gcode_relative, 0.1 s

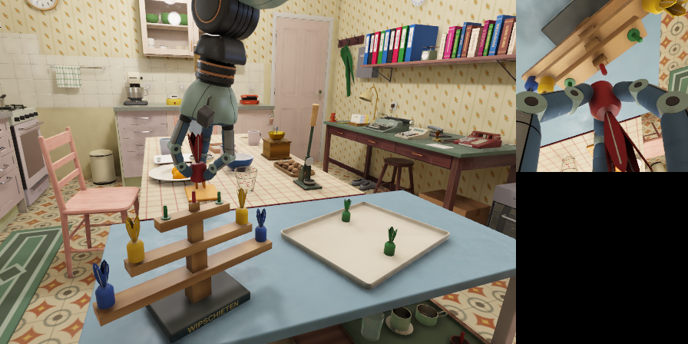R 460 343 1031, 16 17 -97, 65 72 23, 23, tips 0 -18 146, 18 10 146, -18 11 145. Base. Camera -51 395 1177, 92 -28 -29, -29 -96 2

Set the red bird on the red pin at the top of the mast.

G91 G1 X-2.1 Y2.7 Z-1.5 A0.8 B0.0 C0.0 S8.6
